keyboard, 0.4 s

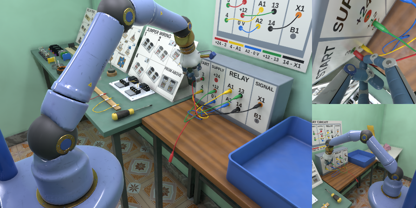R 164 435 959, 31 92 23, -74 39 -55, 13, tips 0 28 100, 7 3 143, -7 3 144. Base. Camera 582, -1 50 86, 100 2 0

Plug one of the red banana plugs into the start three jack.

> d6 r1 w4 z3
